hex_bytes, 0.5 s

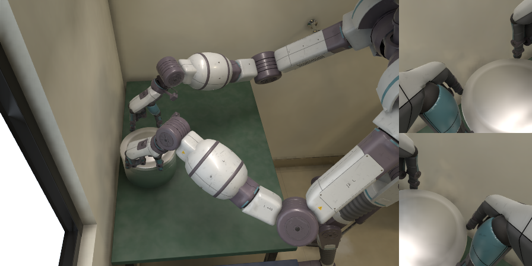R -209 1001 990, 1 100 -5, -99 0 -17, 58, tips 20 4 154, 21 109 158, 9 56 79. L -193 1006 799, -1 99 11, 100 1 -3, 64, tips 18 -2 154, 20 -115 156, 9 -56 78. Base. Camera 1141, 0 72 69, 100 0 0

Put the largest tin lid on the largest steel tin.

7A58087978008008005727FC7477F07F989F7E48007EB8A77B57F979280080080055D8068C17E980175B7DB80080C8A9800800800
